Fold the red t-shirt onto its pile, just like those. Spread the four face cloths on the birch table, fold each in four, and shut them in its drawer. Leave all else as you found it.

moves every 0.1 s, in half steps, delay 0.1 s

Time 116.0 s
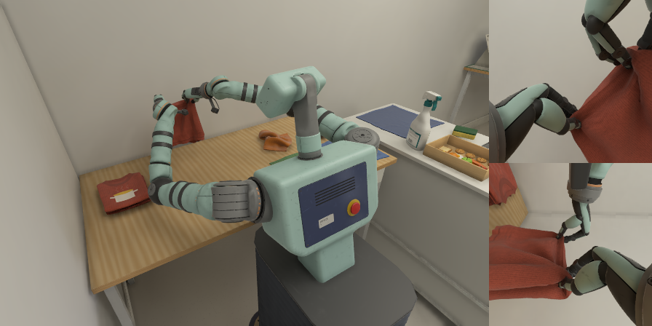C533 R436610537466564569407465487001t514530605i518543606m507544605e545604503 L408614529474571566538570439002t510473605i518459605m502457607e429644427

Le556536546
Le541522532
hold
L503496497
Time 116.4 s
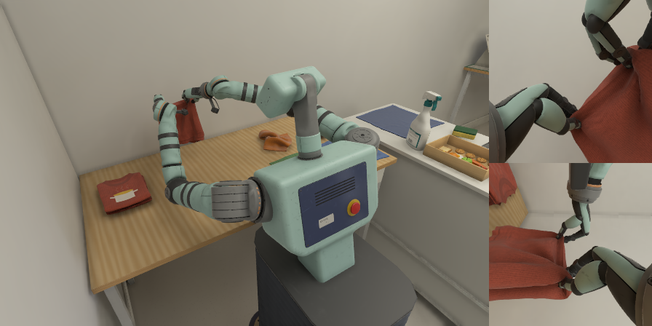C533 R437610537466564569407465487001t514530605i518543606m507544605e545604503 L408614529474571566538570439002t510473605i518459605m502457607e439651436

hold
hold
hold
hold
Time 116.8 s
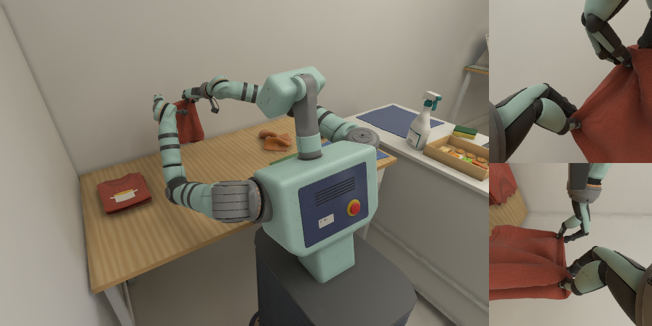C533 R436610537466564569407465487001t514530605i518543606m507544605e545604503 L407614529474571566538570440002t510473605i518459605m502457607e440652436

hold
hold
hold
hold
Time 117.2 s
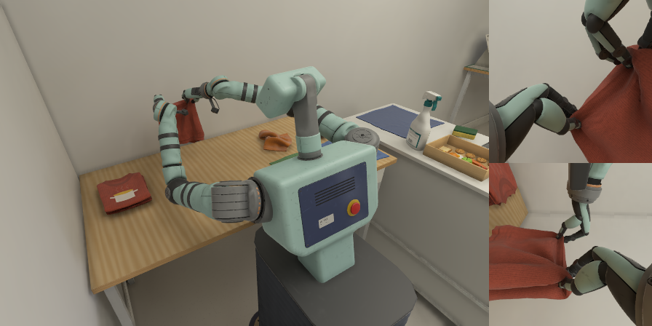C533 R436610537466564569407465487001t514530605i518543606m507544605e545604503 L407614529474571566538570440002t510473605i518459605m502457607e439652436

E501498
E509483
E521459
E530440
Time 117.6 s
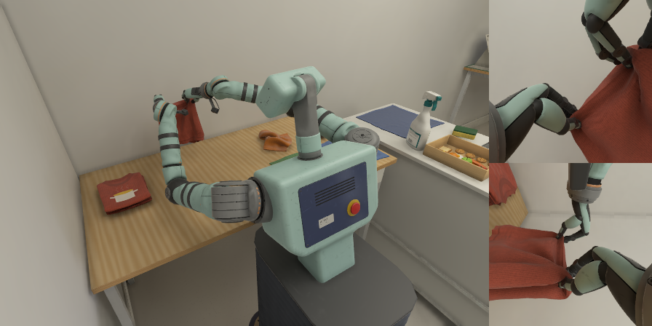C533 R436610537466564569407465487001t514530605i518543606m507544605e545604503 L407614529474571566538570440002t510473605i518459605m502457607e439652436

E530440
E520460
hold
hold
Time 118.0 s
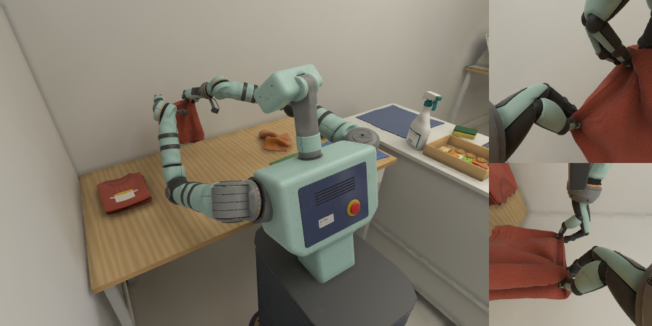C533 R436610537466564569407465487001t514530605i518543606m507544605e545604503 L407614529474571566538570440002t510473605i518459605m502457607e439652436

hold
hold
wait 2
B500501502
B501507511
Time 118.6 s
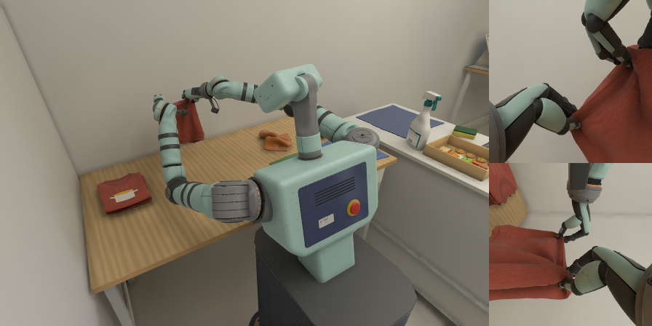C533 R436610537466564569407465487001t514530605i518543606m507544605e545604503 L407614529474571566538570440002t510473605i518459605m502457607e439652436

B503518528
L495498494502500499500 B505528544
B506535555
B506539560
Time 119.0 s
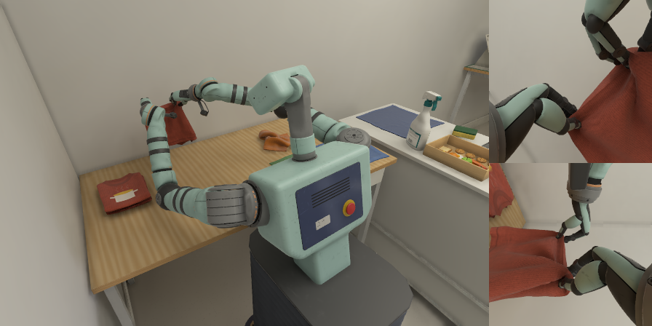C533 R420610526460564566409464479001t514530605i518543606m507544605e529604499 L392613515468571563543570443002t509473605i518459605m502457607e429652424

Lm502516490 B505537557
B504531548
B503521534
B502510517
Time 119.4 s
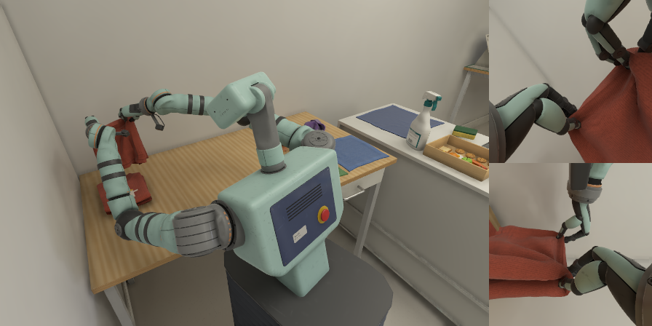C533 R381610492450564558413465464001t514530605i518543606m507544606e496604488 L355614478459571558553570452002t509473604i518459605m503457607e411652396

hold
L508496507
hold
hold
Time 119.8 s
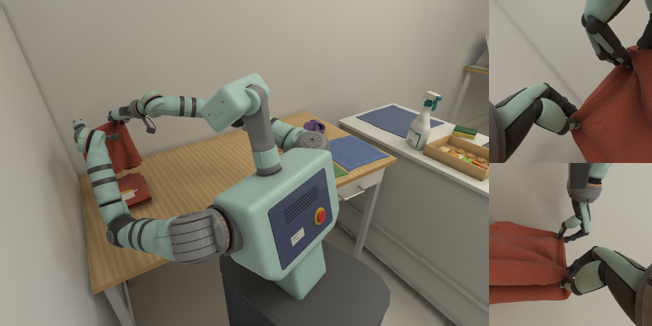C533 R378610488448564557415464462001t514530605i518543606m507544606e491604486 L352614472457571556553570453002t509473604i518459605m504457607e408652391

hold
hold
hold
hold
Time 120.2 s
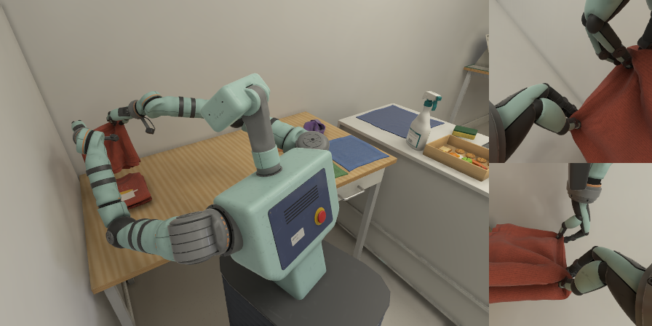C533 R377610487448564557415465461001t514530605i518543606m507544606e491604485 L351614471457571556554570453002t509473604i518459605m504457607e408652391

hold
hold
hold
hold
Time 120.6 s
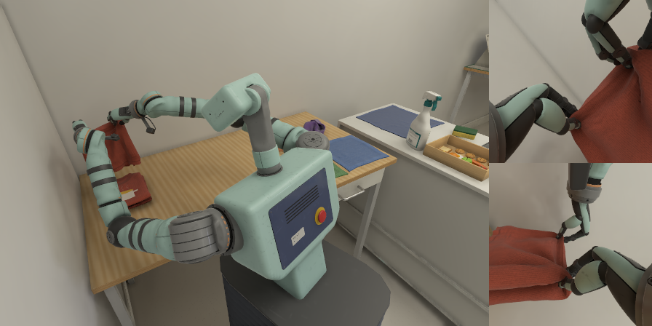C533 R377610488448564557415465461001t514530605i518543606m507544606e491604485 L352614472457571556554570453002t509473604i518459605m504457607e408652391

hold
hold
hold
hold
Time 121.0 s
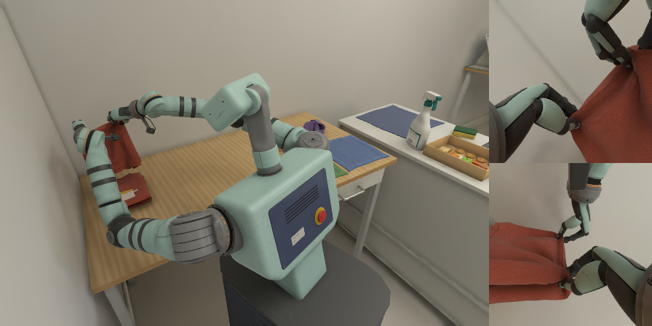C533 R377610488448564557415465461001t514530605i518543606m507544606e491604485 L352614472457571556554570453002t509473604i518459605m504457607e408652391

hold
hold
hold
hold
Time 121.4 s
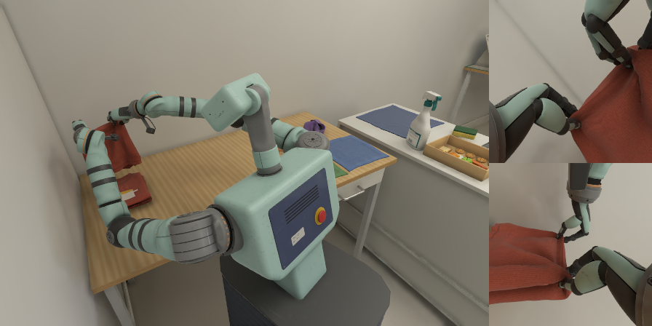C533 R377610488448564557415465461001t514530605i518543606m507544606e491604485 L352614472457571556554570453002t509473604i518459605m504457607e408652391

hold
hold
hold
hold
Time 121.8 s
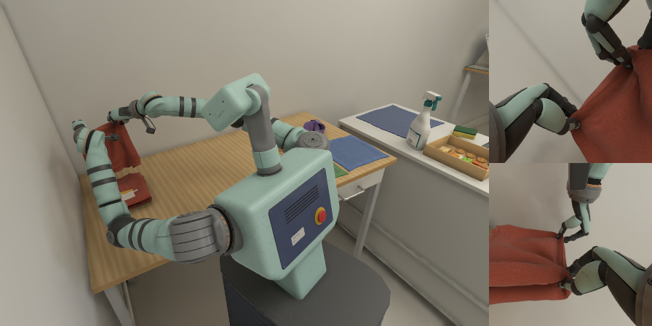C533 R377610488448564557415465461001t514530605i518543606m507544606e491604485 L352614472457571556554570453002t509473604i518459605m504457607e408652391

hold
hold
hold
hold
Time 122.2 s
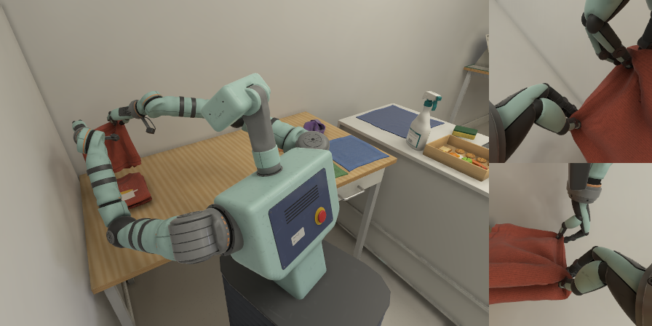C533 R377610488448564557415465461001t514530605i518543606m507544606e491604485 L352614472457571556554570453002t509473604i518459605m504457607e408652391

hold
hold
hold
hold
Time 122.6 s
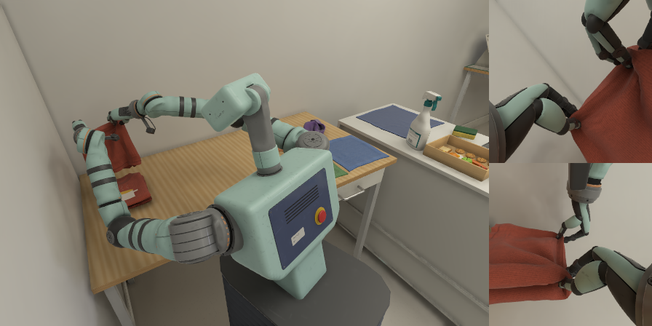C533 R377610488448564557415465461001t514530605i518543606m507544606e491604485 L352614472457571556554570453002t509473604i518459605m504457607e408652391

hold
hold
hold
hold
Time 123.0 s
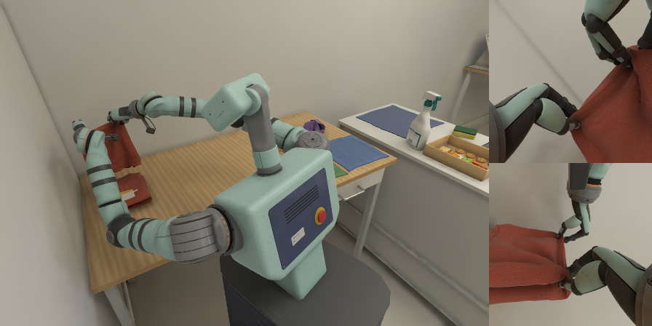C533 R377610488448564557415465461001t514530605i518543606m507544606e491604485 L352614472457571556554570453002t509473604i518459605m504457607e408652391

hold
hold
hold
hold
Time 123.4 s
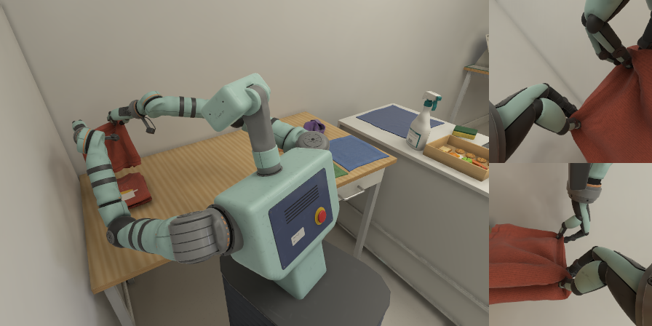C533 R377610488448564557415465461001t514530605i518543606m507544606e491604485 L352614472457571556554570453002t509473604i518459605m504457607e408652391

R503496505 L499496507
R500498513499500503500 L496496515
R497498517500500504500 L493496519
R496498520500500504500 L492498521
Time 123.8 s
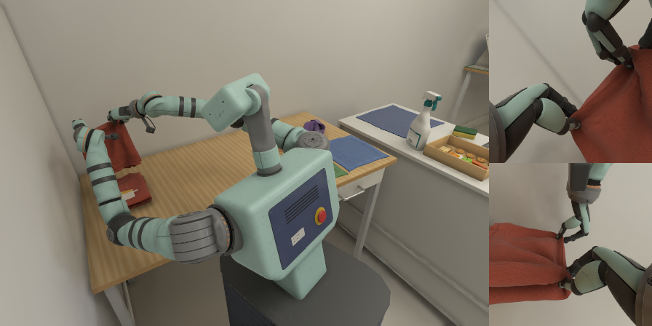C533 R376610490447563557415464462001t514530605i518543606m507544606e491604485 L350614474457571556554570453002t509473604i518459605m504457607e408651392

R496500520500500504500 L493498523
R496500520500500504500 L493496523
R494500520500500504500 L491498524
R494502520500500504500 L491498524
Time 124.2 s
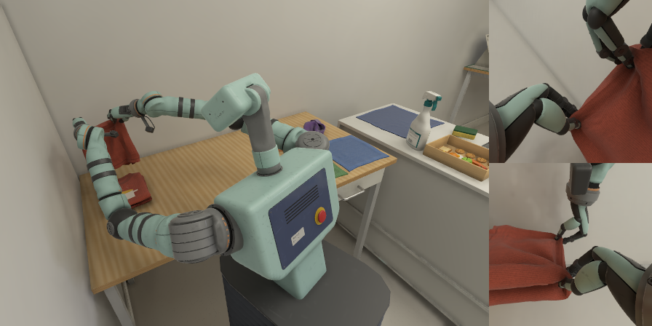C533 R374610494445562556416461462001t514530605i518543606m507544606e490606484 L348614479457571556554570453002t509473604i518459605m504457607e408647395

R496502520500500504500 L491500524
R496502520500500504500 L491500524m501517490
R498504519500500504500 L492500521
R497504517500500504500 L492500521
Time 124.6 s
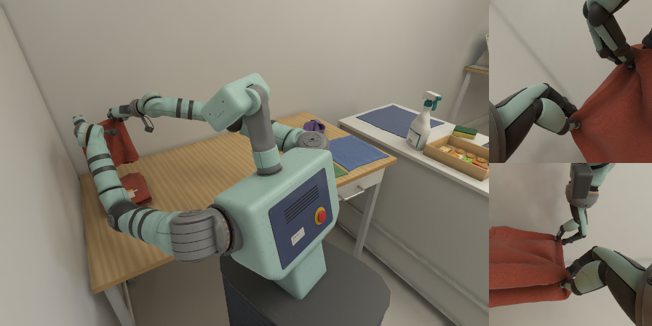C533 R372612499443560556418458462001t514530605i518543606m507544606e488607482 L345615485457571556554570453002t509473604i518459605m503457607e409643398

R497506517498500505500 L491504522
R497508517498500505500 L491504522
R498510514500500504500 L493506523
R500510513501500506500 L494508520
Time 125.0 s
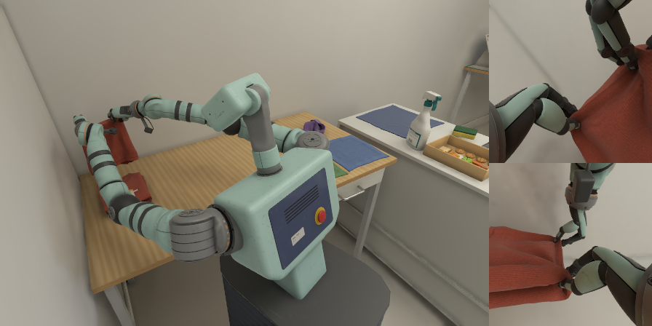C533 R369614503441559555419455462001t514530605i518543606m507544606e486608479 L342617490457571556554570453002t509473604i518459605m503457607e409639401

R502512510 L496510515
R505514506 L498510510
R506514499501500502500 L502512504
R508516494 L504512498
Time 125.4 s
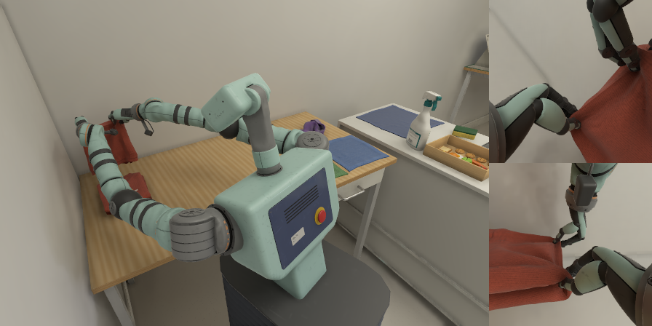C533 R368617506440558556420454462001t514530605i518543606m508544606e484610476 L340620494457571556554570453002t509473604i518459605m503457607e410636403

R512518492 L506514495
R514518491 L508516494
R515520490 L509516491
R516522488 L510516489
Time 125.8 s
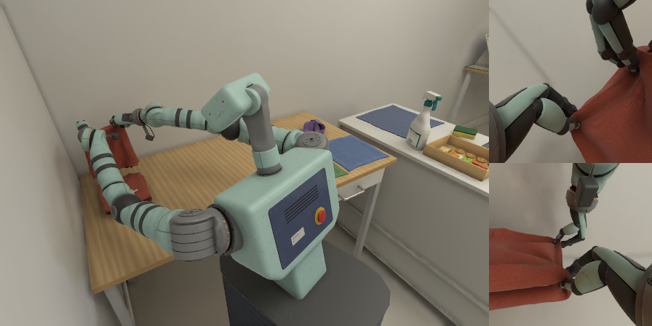C533 R368622505440557556420453462001t514530605i518543606m508544606e485613479 L341625493457571556554570453002t509473604i518459605m503457607e410640402

R515520484499500498500 L509516487
R515520484 L511516486497500499500
R517520481502498495500e508510512 L512516483496500497500
R517520479503498492500e507506510 L514516482496500495500
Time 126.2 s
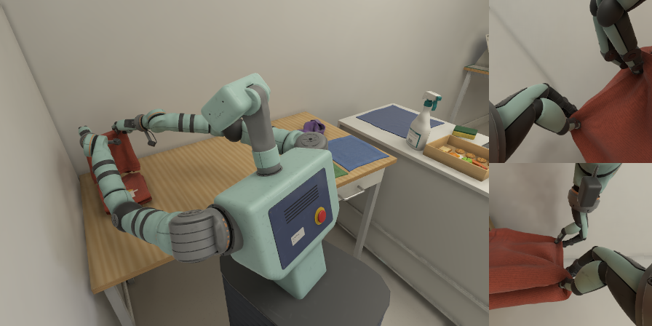C533 R370627502441558556420454462001t514530605i518543606m508544606e488617483 L342629490457572555554569452002t509473604i518459605m503457607e411645400

R517518479503500492500e503506505 L513514481496500495500
R517518479503500492500 L513514481494500496500
R515516480503500492500 L514510482494500496500
R514514482501500493500 L512512483
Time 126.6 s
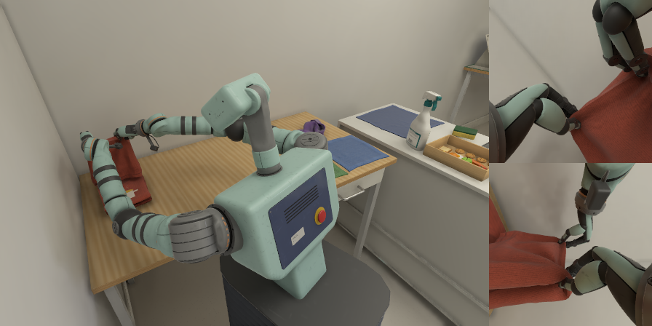C533 R372632498444560557417460461001t514530605i518543606m507544606e490619486 L345633486460575552556565449002t509473605i518460605m503457607e411650397

R510506489500500496500 L508504489497500499500
hold
hold
R506496499
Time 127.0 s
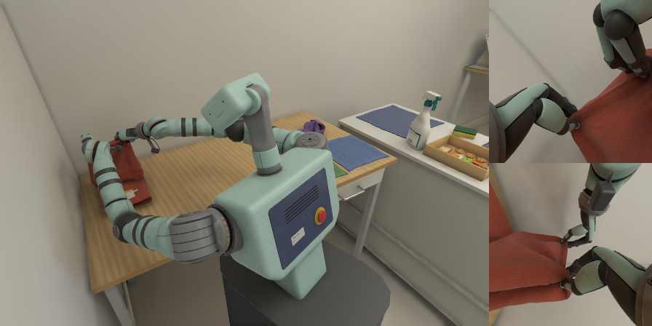C533 R373634497446562557416463461001t514530605i518543606m507544606e490619486 L346635484461577551557564448002t509473605i518460605m503457607e411652395

hold
hold
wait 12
R503488501503500501500 L503488501
R502480504506500504500 L502478504503500501500
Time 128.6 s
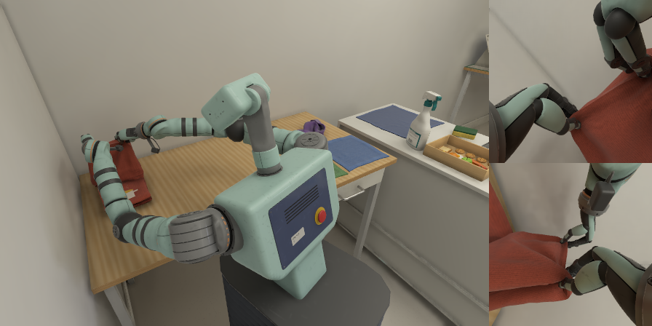C533 R373634497446562557416463461001t514530605i518543606m507544606e490619486 L346635484461577551557564448002t509473605i518460605m503457607e411652395

R502474504508500507500 L500474504505500502500
R501472506508500507500 L500472504506500504500
R500472509509500509500 L499472507504500505500
R500474509509500509500 L499472507504500503500
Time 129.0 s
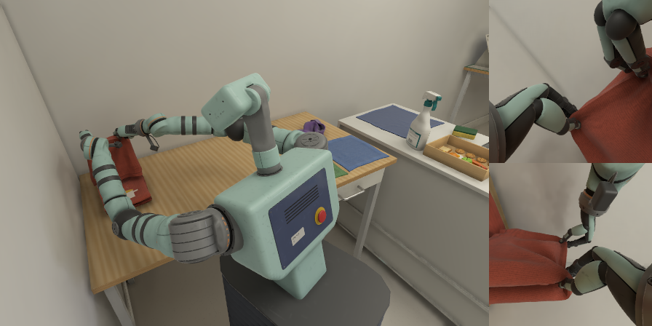C533 R372629498444556560417462459001t514530605i518543606m507544606e490618486 L345630486460574553556566450002t509473605i518460605m503457607e411650397

R499478512509500509500 L500474509504500505500
R498480514511500510500 L498480510504500505500
R498488514512500512500 L498486510504500503500
R496494515511500510500 L497492508504500503500
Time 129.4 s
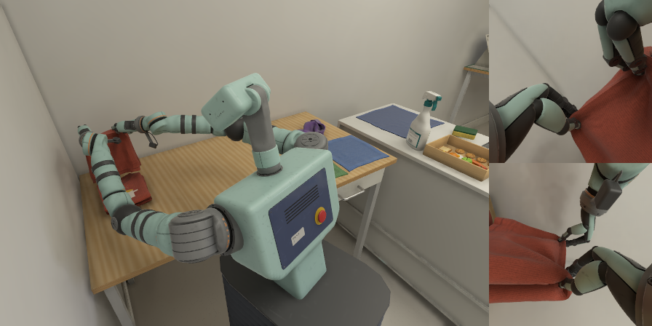C533 R371624501440547564420459456001t514530605i518543606m508544606e489618485 L344626488458572555554569452002t509473605i518460605m503457607e410646398

R495496513511498510500 L498496510504500505500
R495498513511500510500 L498496510504500505500
R497500517510500511500 L498496510
R496500515510500511500 L497498508503500501500
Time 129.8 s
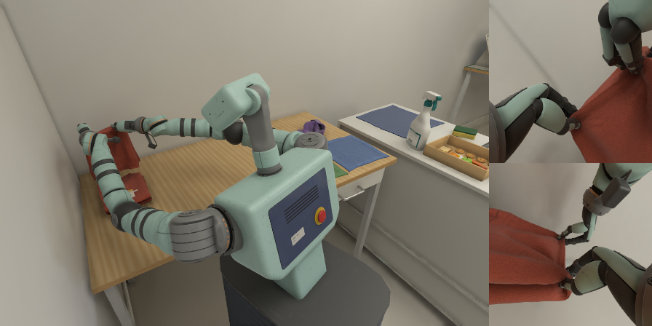C533 R369624505436537568424457452001t514530605i518543606m508544606e488621483 L342625491456569557553572454002t509473604i518460605m503457608e410645400

R496500515510500511500 L497498508504500503500
R496502515509500509500 L499498507
R498498514508500507500 L498500505503500501500
R502502508507500506500 L500500504
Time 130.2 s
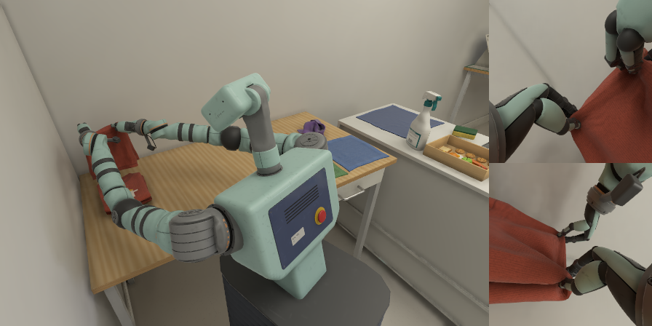C533 R366624509434528570427455449001t514530605i518543606m508544606e485625478 L341626493455568559552573455002t509473604i518460605m503456608e411643401

R507504501
R511500499
hold
hold
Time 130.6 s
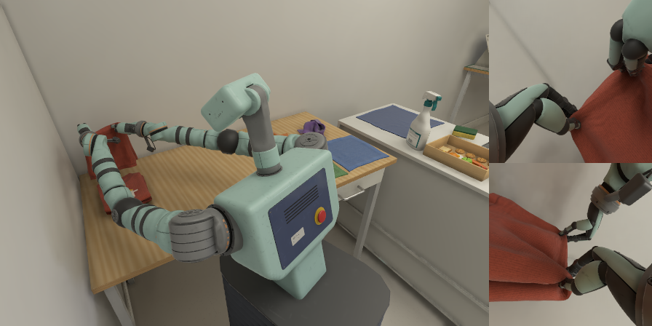C533 R365626511433524570428455447001t514530605i518543606m508544606e483625473 L340626494455567559552573456002t509473604i518460605m503456608e411642401

hold
hold
hold
hold
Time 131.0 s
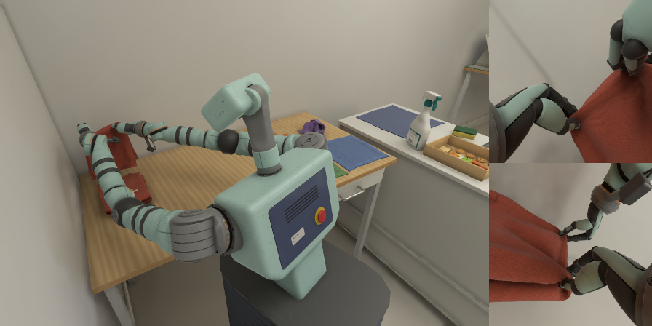C533 R365626511433524571428455447001t514530605i518543606m508544606e483625473 L340626494455567559552573456002t509473604i518460605m503456608e411642401

L505494496
hold
hold
hold
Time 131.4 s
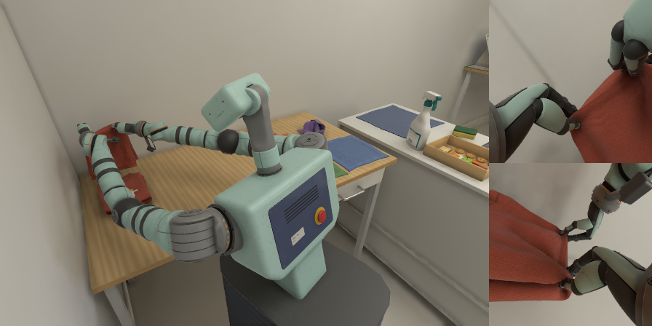C533 R365626511433524571428455447001t514530605i518543606m508544606e483625473 L340626493455567559552573456002t509473604i518460605m503456608e411643401

hold
hold
hold
L504498500
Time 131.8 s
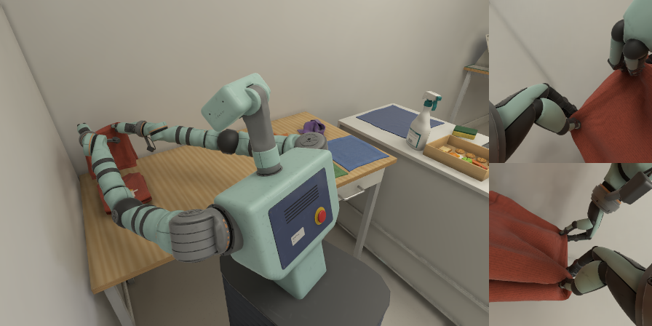C533 R365626511433524571428455447001t514530605i518543606m508544606e483625473 L340626493455567559552573456002t509473604i518460605m503456608e411643401

R512500497497500499500 L506502499
R512506497494500496500 L505506497498500501500
R512506497494500496500 L507510497497500499500
R514508496493500494500 L507514497496500497500
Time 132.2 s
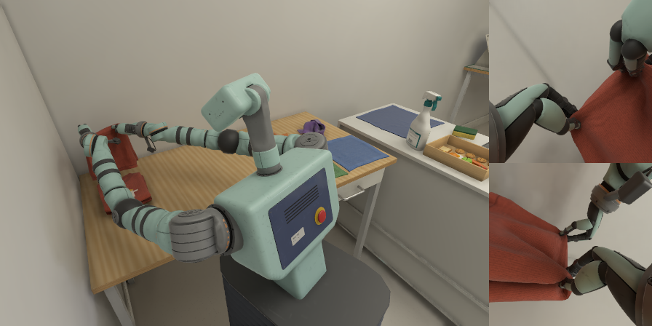C533 R365627510434527570427455449001t514530605i518543606m508544606e483625475 L340628493455568559552573455002t509473604i518460605m503456608e411644401

R516512492494500492500 L509514496496502497500
R516512492492500493500 L510514493495502498500
R515514490492500493500 L509514491495500498500
R514514487492500493500 L508514489496500497500
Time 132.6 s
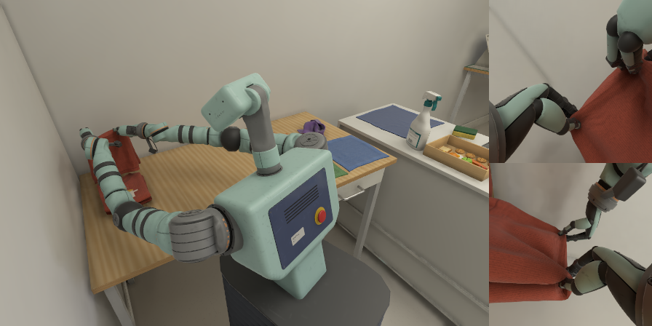C533 R367630509435534568425455451001t514530605i518543606m508544606e486625479 L342631492457570557553571453002t509473605i518460605m503457608e411646400

R515514484494500492500 L511514486496500495500
R516514482495500489500 L512512483493500494500
R517514476494500487500e508482512 L515512480493500494500
R520512473494500487500 L517510474493500494500
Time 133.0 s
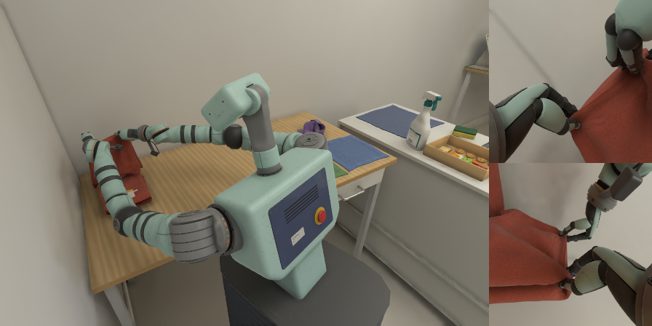C533 R369634506438541567422458453001t514530605i518543606m508544606e488625483 L343636490459574554555567450002t509473605i518460605m503457607e411649398

R521512470496500486500 L516510473491500495500
R521514470496500486500 L517512474491500495500
R521516470494500487500 L518516474492500493500
R521518470492498488500 L518516474490500494500
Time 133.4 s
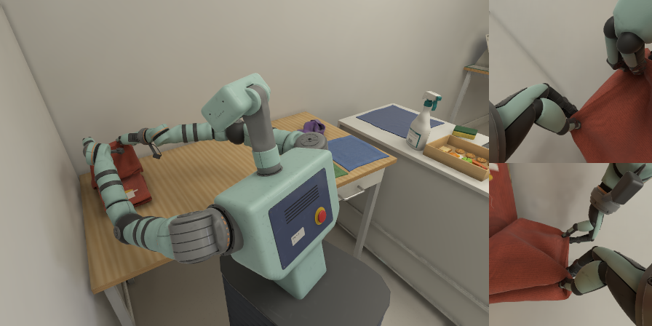C533 R372638500443549565418464455001t514530605i518543606m508544606e490622487 L346639484462578549558561446002t509473605i518460605m503457607e412654395

R519520471493498490500 L517518474490500494500
R519518471495500489500 L516518473490502494500
R519518471495500489500 L517518474490502494500
R519518471494500492500 L517516474490500494500
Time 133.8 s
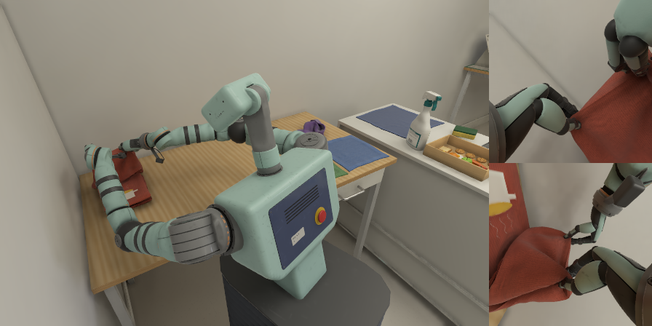C533 R376644493447558562415470456001t514530605i518543606m507544606e492622489 L350645477467584543561554441002t509474605i518460605m503457607e412659391

R518518474495500494500 L516516477490500494500
R517516476497500493500 L514516478490502494500
R516514477495500494500 L515514480493502494500
R513510481496498495500 L512510483493500494500
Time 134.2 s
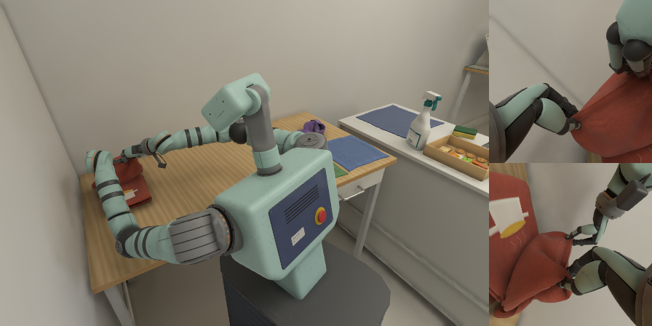C533 R379648488450562560414473457001t514530605i518543606m507544606e493624490 L353649473471588538562547438002t509474605i518460605m503457607e413661389

R510504489 L508504489
hold
hold
L502496499
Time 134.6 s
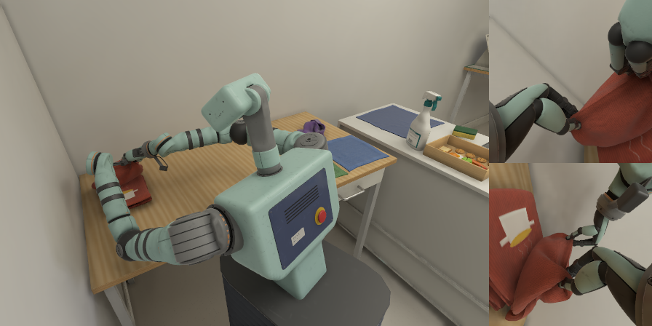C533 R381650485451565559414474457001t514530605i518543606m507544606e493625490 L354651470473590535564544436002t509474605i518461605m503457607e413663388

hold
Le494494496
Le481486483
Le471478472
Le467472467
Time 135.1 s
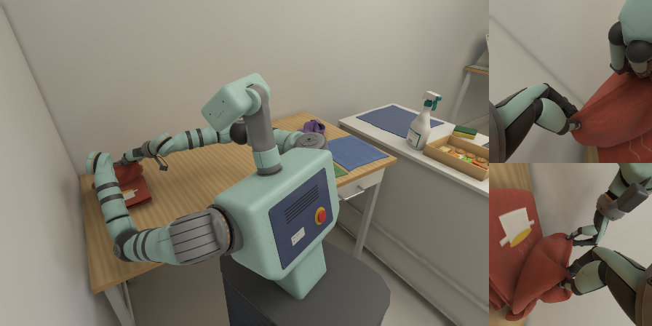C533 R381650485451565559414474457001t514530605i518543606m507544606e493625490 L354651470473590535564544436002t509474605i518461605m503457607e411662386

Le470470470
hold
hold
hold
